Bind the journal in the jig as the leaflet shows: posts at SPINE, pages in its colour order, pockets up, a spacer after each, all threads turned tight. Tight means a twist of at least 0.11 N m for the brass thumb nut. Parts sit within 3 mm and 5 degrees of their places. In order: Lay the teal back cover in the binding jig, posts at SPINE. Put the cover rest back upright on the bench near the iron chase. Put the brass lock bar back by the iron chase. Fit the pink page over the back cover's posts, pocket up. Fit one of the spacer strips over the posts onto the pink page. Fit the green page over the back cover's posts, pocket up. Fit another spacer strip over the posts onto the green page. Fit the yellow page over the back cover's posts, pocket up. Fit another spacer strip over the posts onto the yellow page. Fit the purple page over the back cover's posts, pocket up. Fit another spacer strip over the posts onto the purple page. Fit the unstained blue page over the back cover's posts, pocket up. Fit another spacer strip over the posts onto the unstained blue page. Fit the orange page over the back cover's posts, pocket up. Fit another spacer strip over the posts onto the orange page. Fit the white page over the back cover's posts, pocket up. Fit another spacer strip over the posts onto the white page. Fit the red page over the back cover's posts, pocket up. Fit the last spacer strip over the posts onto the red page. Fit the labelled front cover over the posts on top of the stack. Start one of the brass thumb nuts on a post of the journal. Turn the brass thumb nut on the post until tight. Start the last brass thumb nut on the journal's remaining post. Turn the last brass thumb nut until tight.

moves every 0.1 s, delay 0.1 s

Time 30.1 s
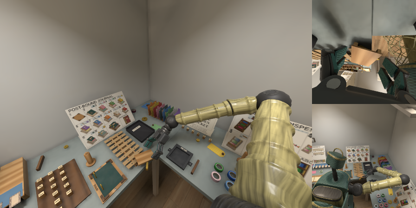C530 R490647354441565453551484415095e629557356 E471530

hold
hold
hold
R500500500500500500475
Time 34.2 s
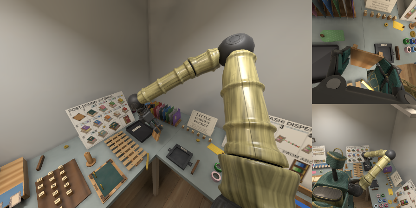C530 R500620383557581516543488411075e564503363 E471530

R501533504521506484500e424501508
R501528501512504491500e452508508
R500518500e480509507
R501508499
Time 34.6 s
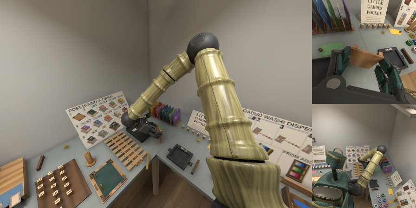C530 R501632384570566527536500407075e543505366 E471530

R500502499
hold
hold
R500500500
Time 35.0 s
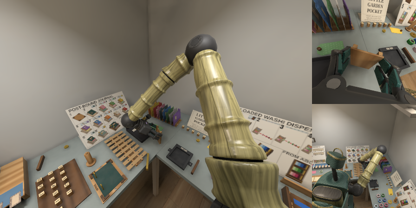C530 R500632384569567527536500407075e543506366 E471530

hold
R501500500
hold
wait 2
R499505500
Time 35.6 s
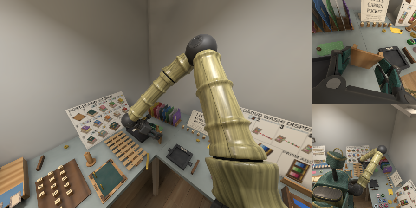C530 R501632384569567527536500407075e543506366 E471530

R499510500
R500510500
R500506499
R500503499
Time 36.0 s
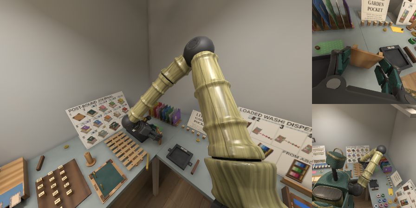C530 R501635384570566527536500407075e540507367 E471530

hold
hold
R501502499
R501501499
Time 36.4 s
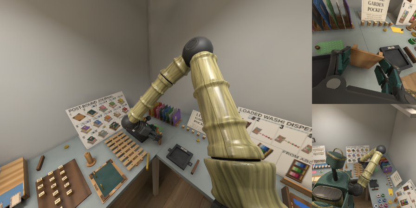C530 R500636384570566527537500407075e540507367 E471530

hold
hold
R500501500500500500525
hold
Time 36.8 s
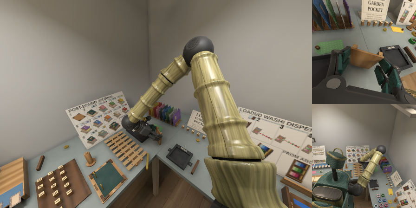C530 R500635384570566527537500407075e540507367 E471530

hold
hold
hold
hold
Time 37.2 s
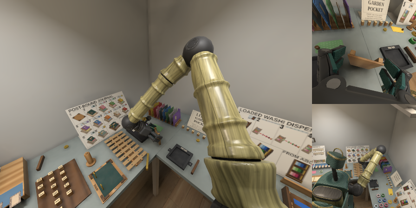C530 R501636384570566527537500407100e540507367 E471530

hold
hold
hold
hold
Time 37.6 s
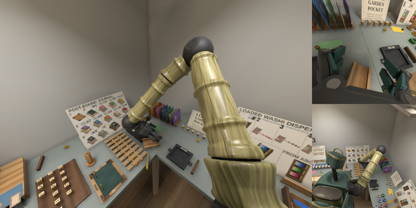C530 R501636384570566527537500407100e540507367 E471530

hold
hold
R498501498497499506484e519503502
R497503497494499513500
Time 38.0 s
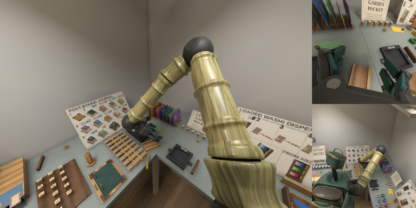C530 R500636384569567527537500407100e543508367 E471530

R496506495490498524500e547489490
R492509492486497533500e553477479
R488507490484497538500e561480476
R489507491484497538500e565493480
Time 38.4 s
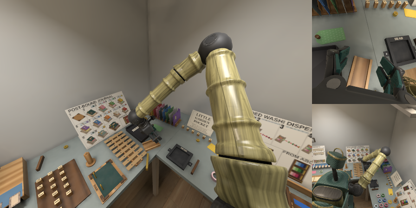C530 R498639381538591515540499408084e565501361 E471530

R493506495488498530500e560509490
R496503497492499520500e551519498
R497501498496500510500e531516501
hold
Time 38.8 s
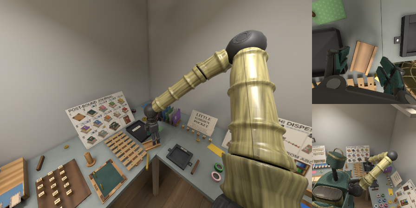C530 R495642379501600501542500409084e584506359 E471530

hold
hold
R501507499
R500515499
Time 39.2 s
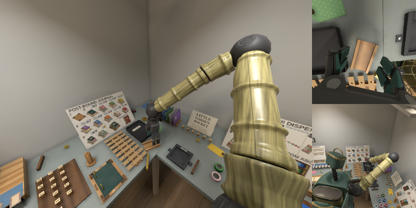C530 R495642379500600501542501409084e584506359 E471530

R499521499500499500500
R500522499
R500518499
R499513500
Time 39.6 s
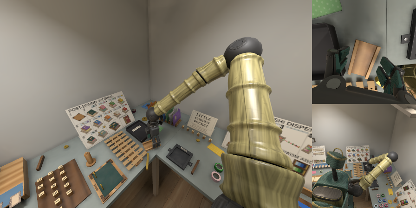C530 R495651379500600500543500410084e579509363 E471530

R500507500
hold
R500499499
hold
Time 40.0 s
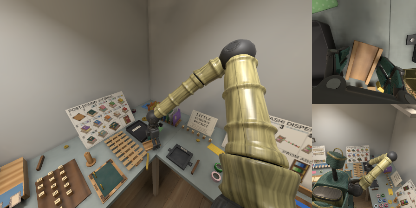C530 R495653379500600500543500410084e578510364 E471530

hold
R500500500
R500500500499500500480
R500500500e505504501
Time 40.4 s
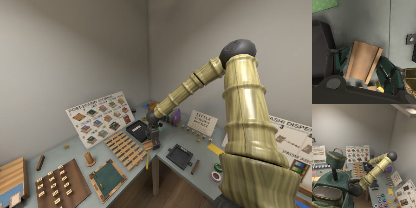C530 R495653379500600500543500410084e578510364 E471530

R500500500500500500500
hold
hold
R500500500500500500494
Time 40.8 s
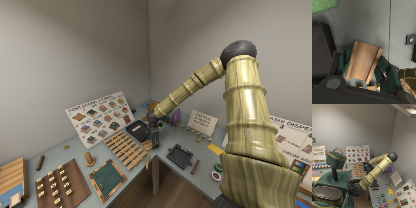C530 R495653379500600500543500410069e579510364 E471530

hold
hold
R502495501
R505487502
R507471503499503499500e519491487
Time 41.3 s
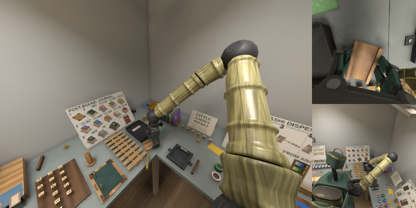C530 R496651379500600500543500410069e582509362 E471530

R510458505496508496500e520488483
R520453511489518488500e512487486
R532457516483526481500e500489492
R544467519484531479500e496490494
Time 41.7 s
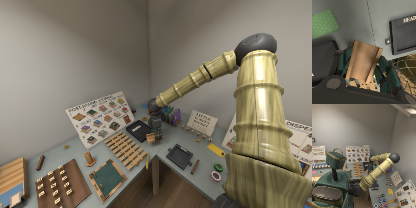C530 R505633384512598485519482403069e588505357 E471530

R554479520489533480500e499490492
R560491517499532485500e512490485
R561501514508530491500e527490477
R559511510516528499500e543492469
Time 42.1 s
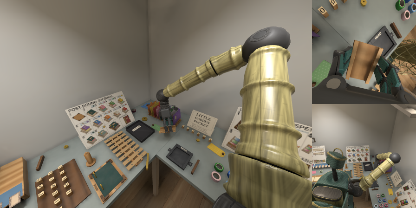C530 R529628391521594472468479407069e594501350 E471530

R555520506521526506500
R546530502522523510500
R534535500519520511500
R519531499512513507500e517504489
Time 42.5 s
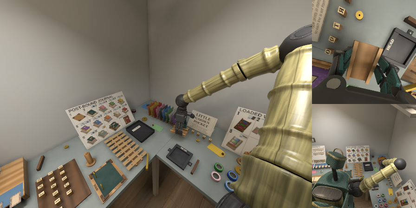C530 R549640393503600496439498421069e613501337 E471530

R506522499
R501511500501501500500
hold
R500499499
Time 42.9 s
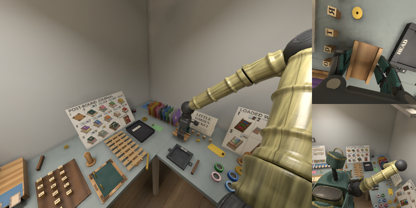C530 R551646393500600500435500424069e615502337 E471530

hold
hold
R499500500
R499502499
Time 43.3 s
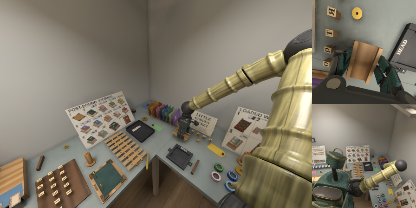C530 R551646393500600500435500424069e614502337 E471530

R499508499
R499513500
R499515500
R500513499e498507508
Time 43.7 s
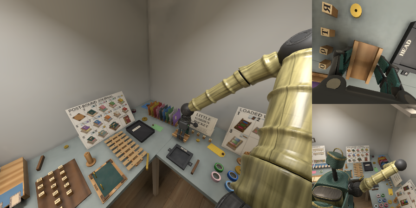C530 R550651393501600500435500424069e612504341 E471530

R500509499
R500505500
R500502500
hold
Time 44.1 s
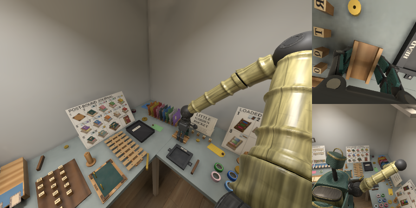C530 R551653393500600500435500424069e612505342 E471530

hold
R500502500500500500513
hold
hold
hold
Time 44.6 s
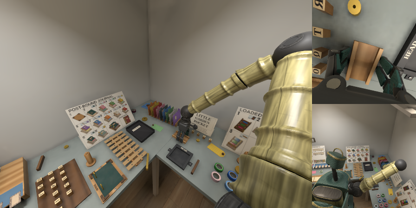C530 R551654393500600500435500424082e612506342 E471530

R499496499
R500492499
R500485500
R500475500e508491484
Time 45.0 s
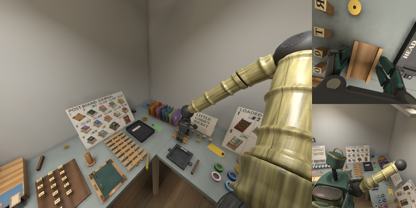C530 R551652393500600500435500424082e613504340 E471530

R499472499e509490483
R499479499e506493487
R500488500e503496493
Re501499497
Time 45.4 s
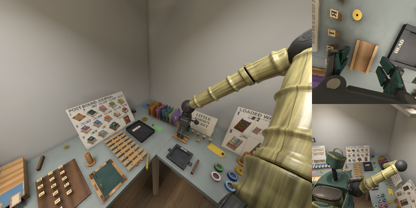C530 R550642393500600500435500424082e615501335 E471530

hold
hold
hold
hold
R492497495499497499460
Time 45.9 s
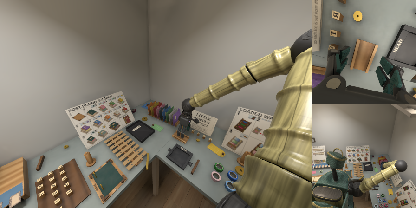C530 R551641393500600500435500424082e615500334 E471530

R482494491497492497460
R467486487492485493460e475496518
R455478484486479489462e460495527
R447471482480475487500e447496534
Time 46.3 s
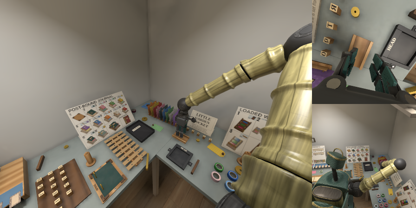C530 R541637389508599492449497414035e604498341 E471530

R443468481476472488500e440499535
R441467479475469493500e443503532
R442469476474467497500e449507528
R444472472475464503500e460511525
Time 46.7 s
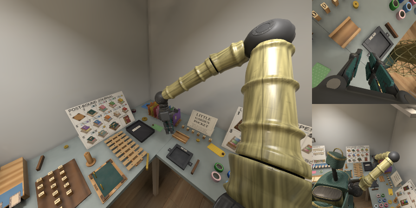C530 R517623380531590469487471405022e580498354 E471530

R446477468477462510500e474513520
R454484464483461517500e492514514
R463492462488460522500e507515510
R473502462495461525500e520515506
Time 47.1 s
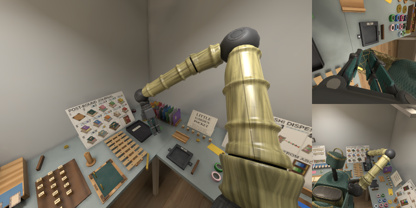C530 R495615366537586464544449426022e574503360 E471530

R480512463501461527500e529516503
R487521464507462527500e533517501
R493528467511463526500
R498538473512465522500
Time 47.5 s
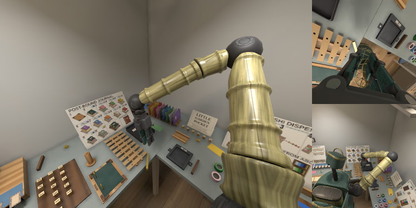C530 R488622351518597484591478466022e585510361 E471530

R499544479511469517500e514522509
R499538487506480511500e504520511
R500526495e498513509
R500512499e498506504
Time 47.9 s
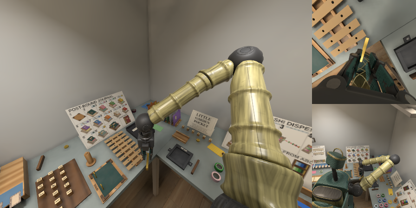C530 R487638343501600500600500501022e587517365 E471530

R500504499e500503501
Re501501500
hold
R500501500
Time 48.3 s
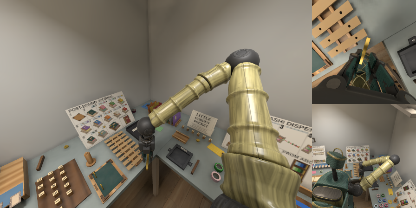C530 R488640343500600500600500501022e587518366 E471530

R499506500
R498512500
R498517501
R498519501500501500500
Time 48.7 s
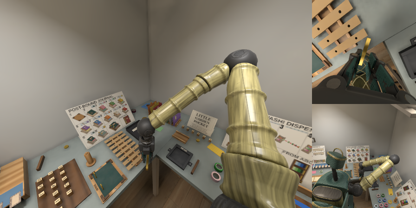C530 R487644343500600500600500501022e583519368 E471530

R499515500e492509507
R500511500e496507505
R500506500e498504503
Re499501501
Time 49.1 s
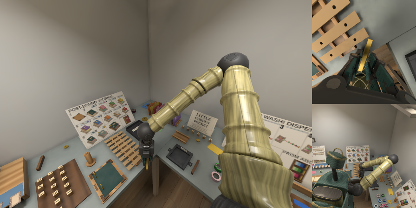C530 R487650344500600500600500500022e581522370 E471530

hold
hold
R500499500500500500485
hold
hold
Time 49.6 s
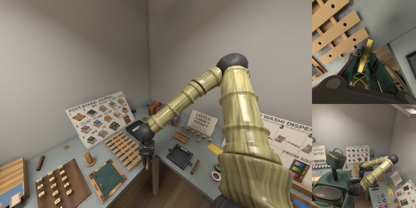C530 R487650344500600500600500500018e581522370 E471530

R500500499
hold
R500500500500500500495
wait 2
R500493499
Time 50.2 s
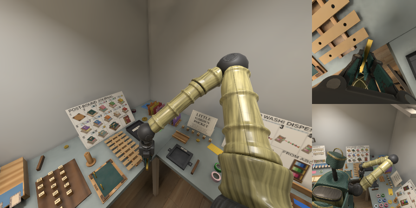C530 R487650344500600500600500500011e581522370 E471530

R500485500
R500477501500502499500e509490491
R500471506499504496500e508488490
R504470520495511488500e499487492
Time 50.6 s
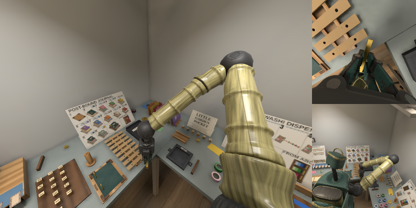C530 R487643344501600500600499498011e585517366 E471530

R510472535491518482500
R519479544493522482500
R530487548497525486500
R542498541505526497500e541506486
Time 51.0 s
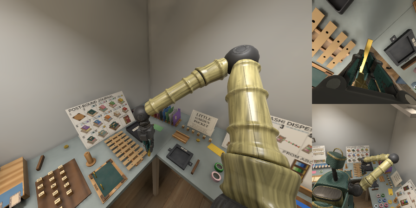C530 R494632359521597487593476472011e586513363 E471530

R547507532511525507500e570518478
R543518520513521513500e577529475
R532526510512516515500e568536476
R517525503508510510500e542528486
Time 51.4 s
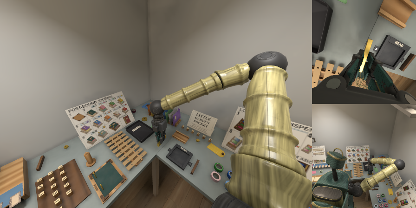C530 R511637371506600495580492441011e615525354 E471530

R506518500504505504500e513513497
R501510500e500504502
R500504499
hold
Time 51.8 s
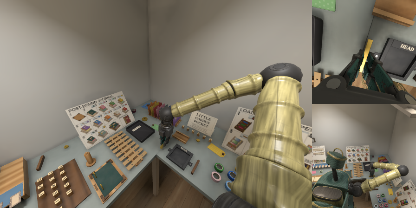C530 R515644372500600500576501435011e620529353 E471530

hold
R499505500
R499510499
R499512499
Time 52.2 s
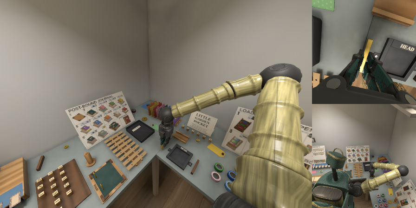C530 R515646372499600500576501435011e618529354 E471530

R499511500
R500509500
R500506500
hold
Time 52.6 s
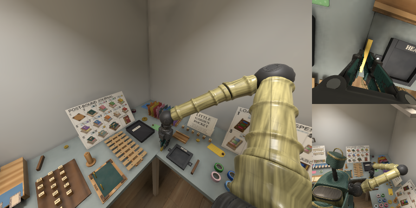C530 R514650372500600500576501435011e617530356 E471530

hold
R500502500500500500517
hold
hold
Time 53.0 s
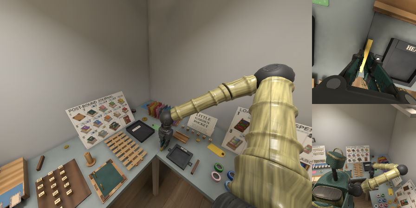C530 R515650372499600500576501435018e617530356 E471530

hold
R500495499
R500487499e506500495
R499476501500500499500e507496492
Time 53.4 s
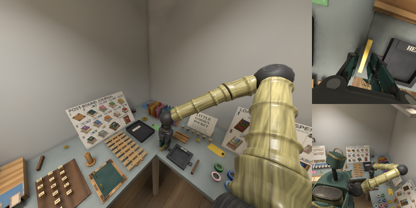C530 R515649372499600500576501435028e618530355 E471530

R498466504
R492463515500501496500
R485465532500503492500e466469507
R480471548500504489500e450468515
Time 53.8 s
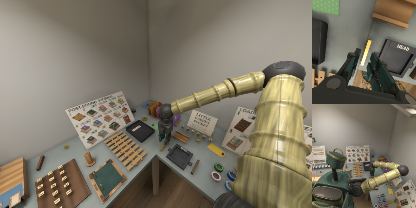C530 R512635377503600501575498434028e612521354 E471530

R479478556500505489500e445474518
R481481559501504490500e445481519
R482483562501503491500e449488518
R484483563500503493500e454495517
